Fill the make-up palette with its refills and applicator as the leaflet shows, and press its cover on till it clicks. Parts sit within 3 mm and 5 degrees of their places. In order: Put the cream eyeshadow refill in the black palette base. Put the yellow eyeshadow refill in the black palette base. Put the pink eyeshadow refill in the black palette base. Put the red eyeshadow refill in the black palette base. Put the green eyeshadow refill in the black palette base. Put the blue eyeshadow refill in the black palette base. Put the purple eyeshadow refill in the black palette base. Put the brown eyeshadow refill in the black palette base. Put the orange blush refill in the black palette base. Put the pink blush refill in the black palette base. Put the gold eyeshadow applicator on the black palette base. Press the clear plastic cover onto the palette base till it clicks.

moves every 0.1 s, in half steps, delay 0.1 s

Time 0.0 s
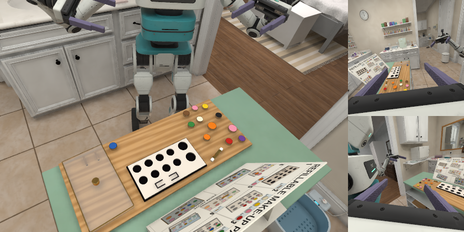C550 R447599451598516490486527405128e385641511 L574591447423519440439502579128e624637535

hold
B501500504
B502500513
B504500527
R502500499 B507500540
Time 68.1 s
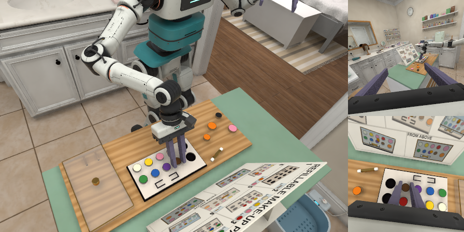C550 R518668339522592467416500446026e443616406 L619591493472519406404502529128e610637593

hold
R501492502
R505472504
R516458517500498500517
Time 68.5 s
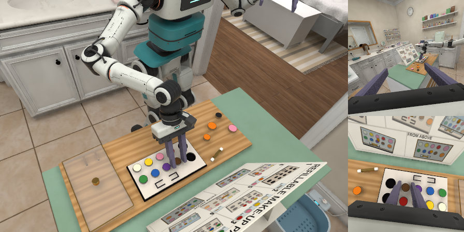C550 R518667340522592467416500446033e444615406 L619591493472519406404502529128e610637593

R537458544
R556468565500496500500
R564482577500496500500
R566494580500496500500
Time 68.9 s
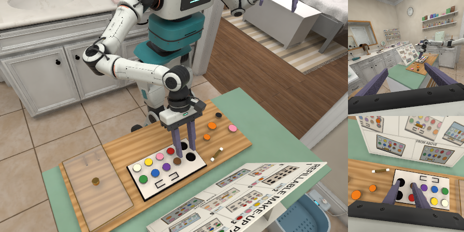C550 R529658353523592467418500443050e447615404 L619591493472519406404502529128e610637593

R568500579500494500500
R568502579500494500500
R568502579500496500500
R564504577500496500500
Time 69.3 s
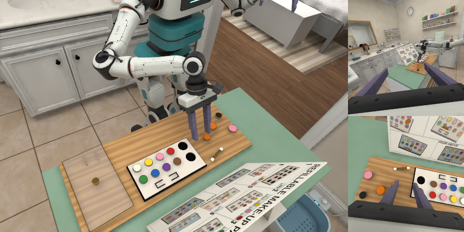C550 R542658368524591467419499441050e457620403 L619591493472519406404502529128e610637593

R560510570502496499500
R549520558501496497500
R531528536
R513528516500498500500
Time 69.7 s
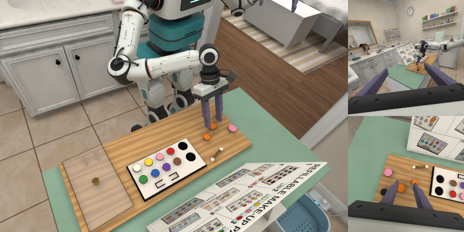C550 R554661382525591467421500439050e466624404 L619591493472519406404502529128e610637593

R503516505
R501504502
hold
hold
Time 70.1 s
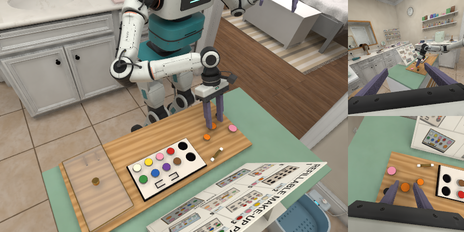C550 R555664383525591468421500438050e466625405 L619591493472519406404502529128e610637593

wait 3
R500512500
R500524500
R500528500
R500524500
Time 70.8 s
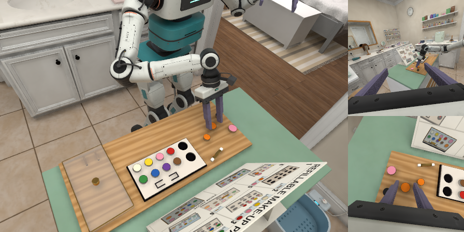C550 R555667383525591468421500438050e465627405 L619591493472519406404502529128e610637593

R500512500
hold
hold
R500500500500500500460
R500500500500500500460
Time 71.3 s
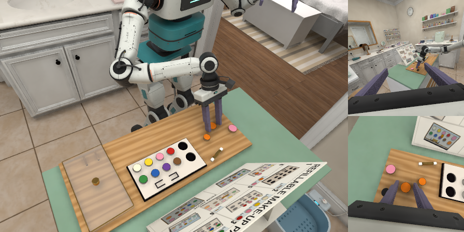C550 R555670383525591468421500438050e465627406 L619591493472519406404502529128e610637593

R500500500500500500460
R500500500500500500462
hold
hold
R499488498
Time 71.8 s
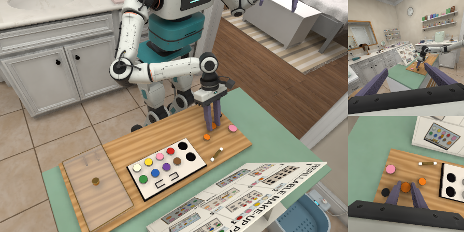C550 R555670383525591468421500438034e465627406 L619591493472519406404502529128e610637593

R497464495
R486448478500504500500
R466448450500508500500
R452462428500510500500
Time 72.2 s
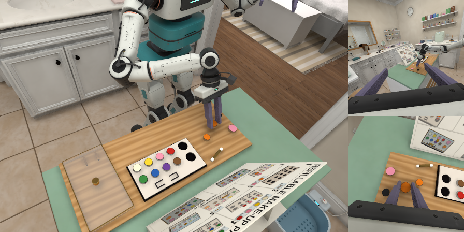C550 R551660377524591467419500441034e463623404 L619591493472519406404502529128e610637593

R445480416500510500500
R444494412500512500500
R441500411500512500500
R444506417498512501500
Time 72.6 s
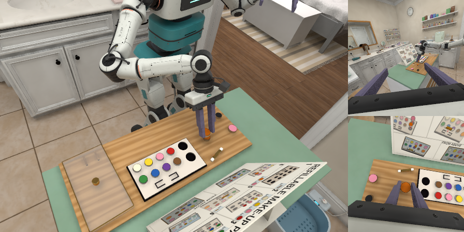C550 R541658361522591466415500447034e456618403 L619591493472519406404502529128e610637593

R449514423498510501500
R461522441498508501500
R477530467
R491526487
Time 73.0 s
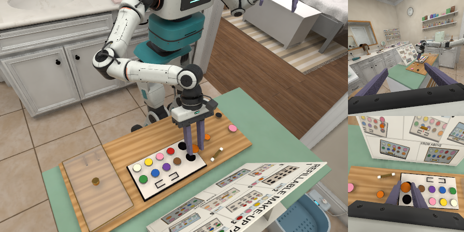C550 R531663346519591464412500453034e452617404 L619591493472519406404502529128e610637593

R498512496
R500502500500502500500
hold
hold
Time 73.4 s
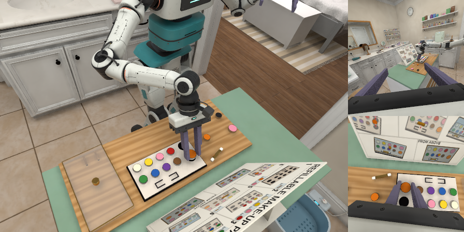C550 R530664345519591464412500453034e452618404 L619591493472519406404502529128e610637593

R500500500
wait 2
R501506502
R503512501
R503514501
R500512500
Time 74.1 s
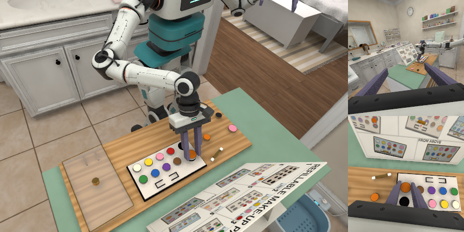C550 R531666346519591464412500453034e452618404 L619591493472519406404502529128e610637593

R500512500
R500512500
hold
hold
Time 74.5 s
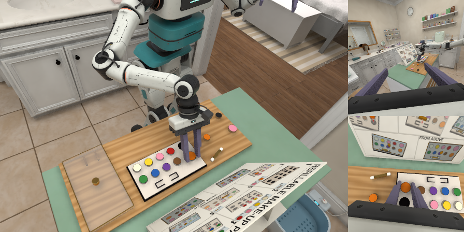C550 R530668346519591463412500453034e452619404 L619591493472519406404502529128e610637593

hold
R500500500
hold
hold
hold
R500502500500500500510
R500502500500500500507
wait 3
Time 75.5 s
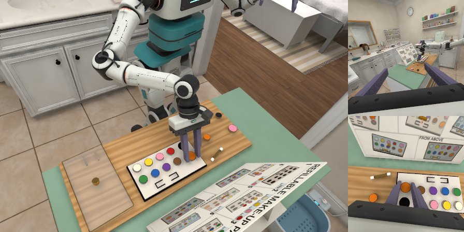C550 R530668346519591464412500453044e452619404 L619591493472519406404502529128e610637593

hold
R503492501
R506472503500498500500
R519456515500496500509
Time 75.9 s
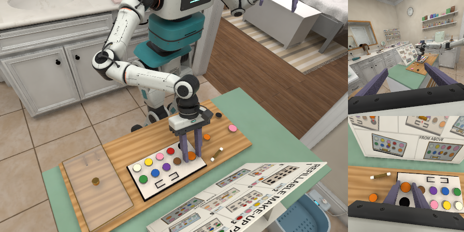C550 R531665346519591464412500453041e453618404 L619591493472519406404502529128e610637593

R547456536500492500500
R571468555500488500500
R579484562500488500500
R583494565500488500500
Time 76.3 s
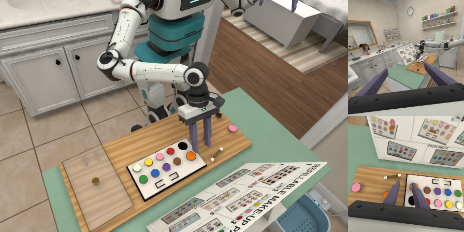C550 R542658355522591465415500447047e461619402 L619591493472519406404502529128e610637593

R584498566500486500500
R584500566500486500500
R585502565500486500500
R582506563502486499500
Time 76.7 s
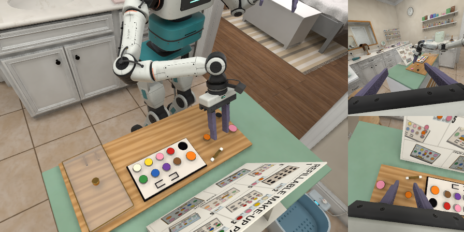C550 R563658371525591468422499438050e475621402 L619591493472519406404502529128e610637593

R574512558502486499500
R560518547500490500500
R537526530499494498500
R517526514
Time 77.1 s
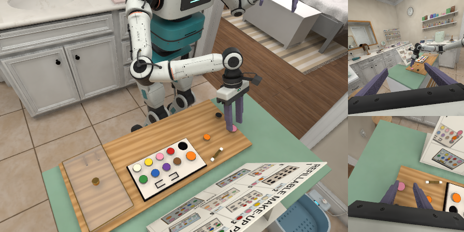C550 R575661381527591470426500432050e485623405 L619591493472519406404502529128e610637593

R505516504
R503506501
hold
hold
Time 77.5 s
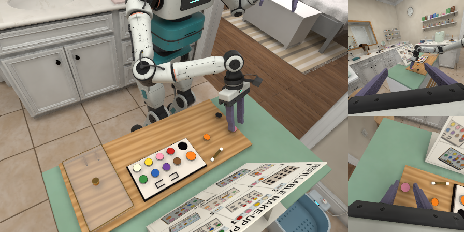C550 R576664382528591470427500432050e485624405 L619591493472519406404502529128e610637593

hold
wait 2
R498512501
R498524501
R500526500
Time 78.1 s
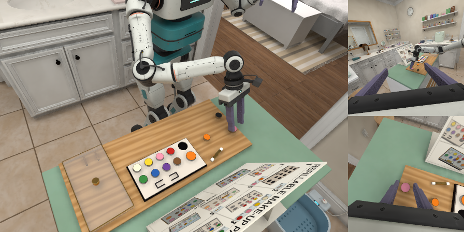C550 R576666382528591470427500432050e485625406 L619591493472519406404502529128e610637593

R499520498
R498512501
hold
hold
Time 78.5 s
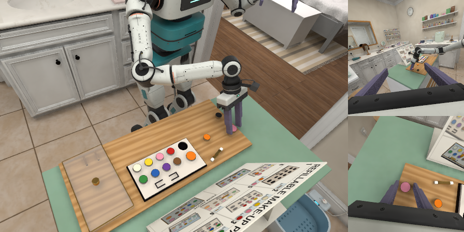C550 R576670382528591470427500432050e484626406 L619591493472519406404502529128e610637593

R502500499500500500460
R502500499500500500460
R500500500500500500460
hold
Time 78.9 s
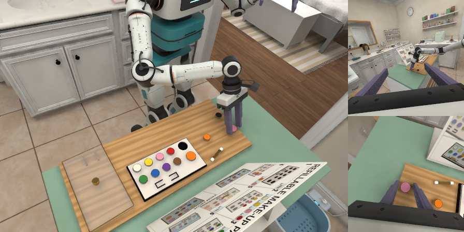C550 R576670382528591470427500432050e484626406 L619591493472519406404502529128e610637593

hold
R500500500500500500465
R500496500
R497474499
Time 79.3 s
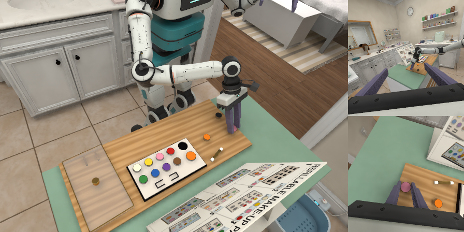C550 R576669382528591470427500432034e484626406 L619591493472519406404502529128e610637593

R488450495
R460442481500506500500
R430448467501510502500
R411468457501512502500
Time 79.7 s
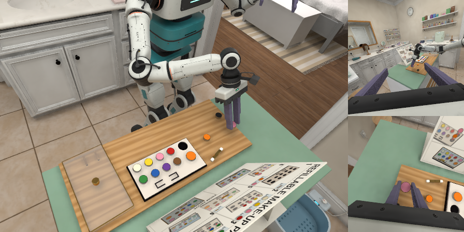C550 R567658378527591469424500435034e479622403 L619591493472519406404502529128e610637593

R403488455500514500500
R400500454500514500500
R400500454501514502500
R402502453501514502500
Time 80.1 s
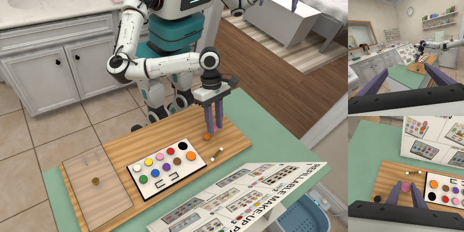C550 R546657368524591466418500443034e460619403 L619591493472519406404502529128e610637593

R402504453500514500500
R408512456500514500500
R421520463501512502500
R448530476501508502500
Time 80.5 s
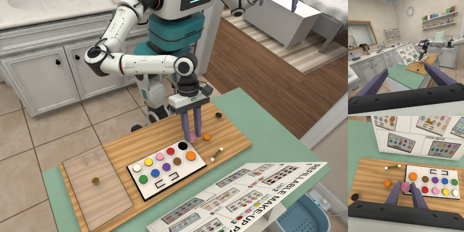C550 R525660357520591464412500452034e444614406 L619591493472519406404502529128e610637593

R475534488
R494524497498502501500
R499508498
hold
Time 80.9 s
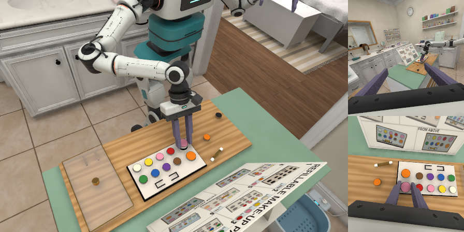C550 R523664356519591463412499453034e441614407 L619591493472519406404502529128e610637593

hold
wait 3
R501506502
R504512503
R504514503
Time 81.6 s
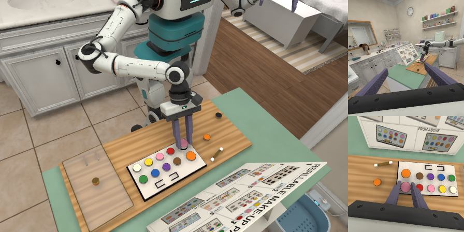C550 R524665357519591463412500453034e441615407 L619591493472519406404502529128e610637593

R501512502
R498512501
R500512500
R500510500
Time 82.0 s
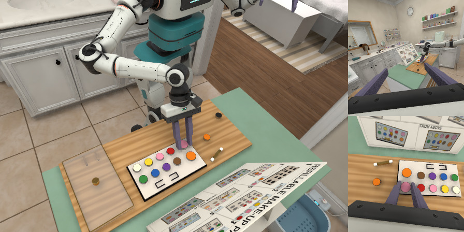C550 R524668357519591463412499453034e441616407 L619591493472519406404502529128e610637593

hold
hold
R500500500
hold
hold
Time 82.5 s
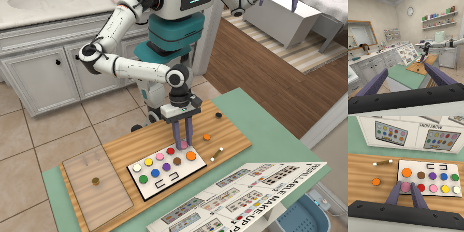C550 R524668357519591463412499453034e441616407 L619591493472519406404502529128e610637593

hold
R500500500500500500510
R500500500500500500507
hold
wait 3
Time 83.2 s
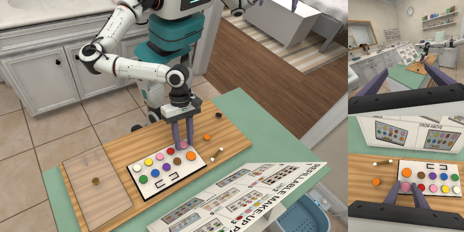C550 R524668357519591464412499453041e441616407 L619591493472519406404502529128e610637593

R502494499500502500500
R506476499500506500500
R512464498500512500485
R523468497499524498500
R531480495499534498500
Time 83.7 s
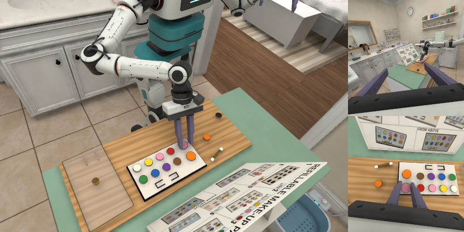C550 R525662357516591462409500460026e446616405 L619591493472519406404502529128e610637593

R533488494500538500500
R533492494498538501500
R531494495498536501500
R532496496500536500500e565498490
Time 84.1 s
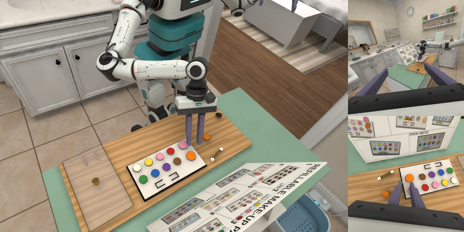C550 R534660355504591458401500490026e462620403 L619591493472519406404502529128e610637593

R534498495500538500500e560478486
R533500494498538501500e560470486
R531500495498536501500e561472490
R532500496498536501500e560468493
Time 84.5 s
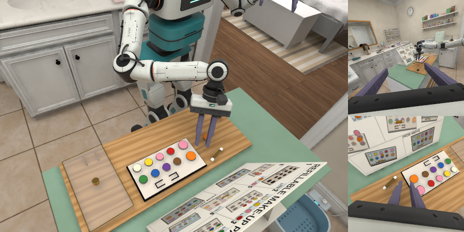C550 R540659354493591458401499515026e475615400 L619591493472519406404502529128e610637593

R534500495499536498500e561464495
R533500494499536498500e562470501
R533502494497536499500e568480509
R533502494498536501500e571478514
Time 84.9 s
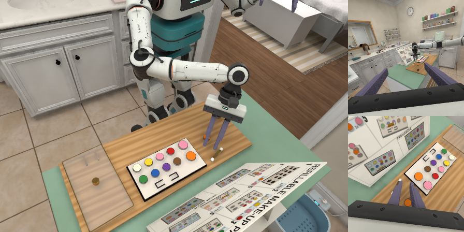C550 R547660353482590461409499542026e490608400 L619591493472519406404502529128e610637593

R531504495500532500500e568478516
R525506496499528498500e559486516
R517512498497520499500
R510514497497510499500
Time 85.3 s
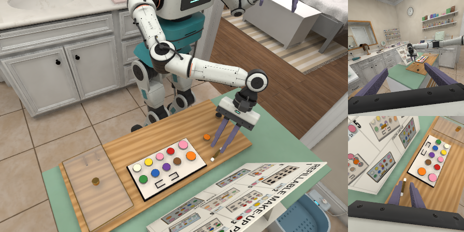C550 R553661352472590467422500563026e503605404 L619591493472519406404502529128e610637593

hold
R500502500500500500500
hold
hold
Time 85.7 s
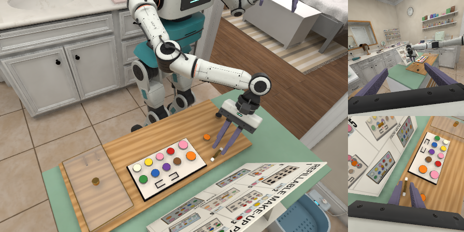C550 R554662352472590467423500564026e504605404 L619591493472519406404502529128e610637593

hold
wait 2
R499518498500502500500
R498536496
R499540498
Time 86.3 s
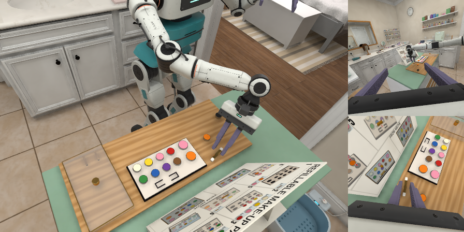C550 R554666352472590467424500565026e504607405 L619591493472519406404502529128e610637593

R500532500
R500518500
hold
hold
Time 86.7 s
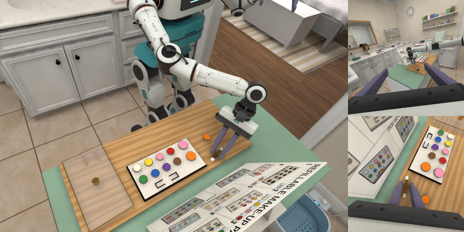C550 R553670351472590467424500565026e504609406 L619591493472519406404502529128e610637593

R500500500500500500474
hold
hold
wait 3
R500496500
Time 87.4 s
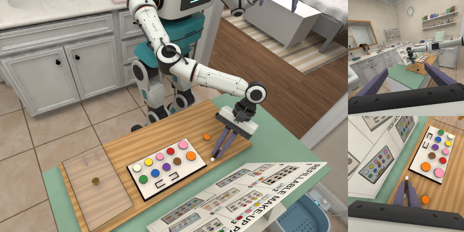C550 R553670351472590467424500565011e504609406 L619591493472519406404502529128e610637593

R497476499
R490454494500502500500
R466446480500508500500
R440450464500512500500
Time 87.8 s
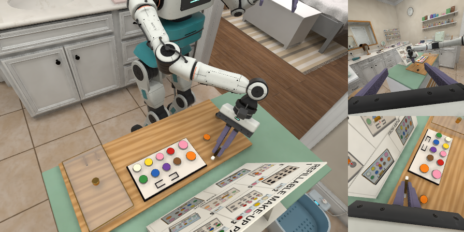C550 R550662350471590467425500567011e502605404 L619591493472519406404502529128e610637593

R422468453500514500500
R413486449500516500500
R412496447500516500500
R412498447500516500500
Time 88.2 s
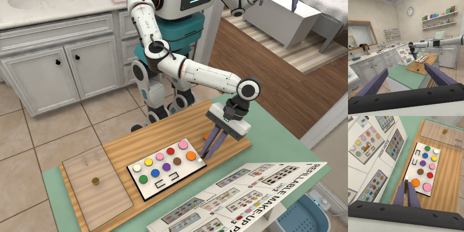C550 R535658340468590470432500574011e491603400 L619591493472519406404502529128e610637593

R412500447500516500500
R413504449500516500500
R420510452498514501500
R430516458498512501500
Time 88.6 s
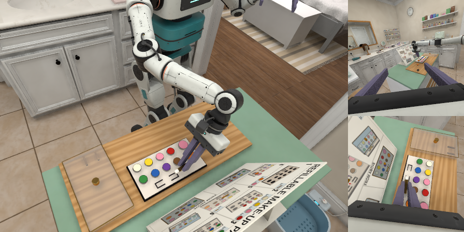C550 R516659329465590475442500581011e485601398 L619591493472519406404502529128e610637593

R455524472498508501500
R479528486500504500500
R494520497
hold
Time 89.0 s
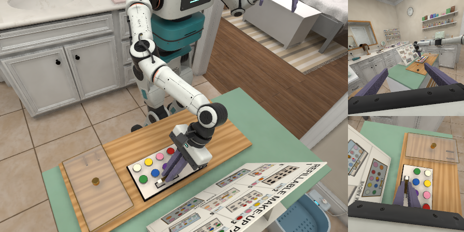C550 R507664324463590477446500584011e485602398 L619591493472519406404502529128e610637593

R500500500
hold
hold
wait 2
R502504504503500496500
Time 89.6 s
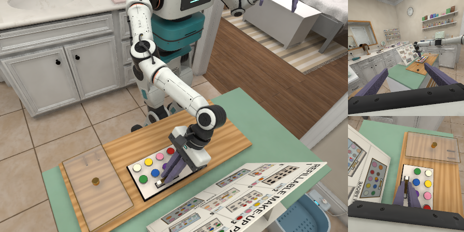C550 R507664324464590477446500584011e485602398 L619591493472519406404502529128e610637593

R503508505505500493500
R502510504505500493500
R501510502503500494500
R501506497
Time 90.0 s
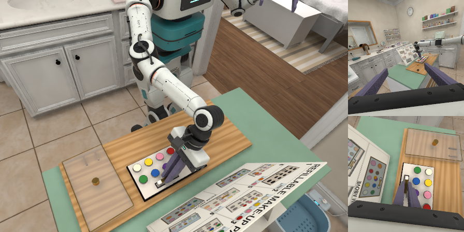C550 R508666324468592480446500584011e484603398 L619591493472519406404502529128e610637593

R500502491
R500504491499500503500
R497504495497500506500
R497502499493500508500
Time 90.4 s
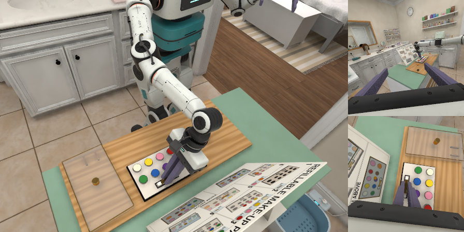C550 R507666323466592479446499584011e486603398 L619591493472519406404502529128e610637593

R496504505494500506500
R497508504497500504500
R500508500
R502506499
